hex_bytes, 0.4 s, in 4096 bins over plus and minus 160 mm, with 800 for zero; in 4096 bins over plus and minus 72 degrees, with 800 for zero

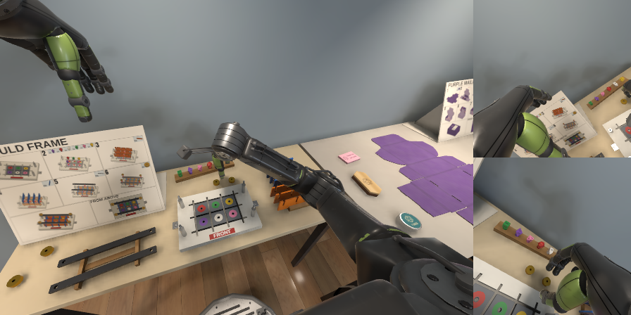R -55 414 386, 0 100 -1, -25 1 97, 32, tips 15 23 124, 24 71 125, 6 71 125, -10 40 66, -21 39 60. L -245 120 282, 0 100 0, 29 0 -96, 96, tips 15 12 123, 21 -106 124, 4 -106 125, -13 -107 122, -28 -104 102. Base. Camera 544, 0 68 74, 100 0 0

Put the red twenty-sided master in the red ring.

989B2B8DE80A7FA9CEAA88008008008008008008008008008008008008008008007FC801800800800800000800800800800800800800800800800800800800800800800800800
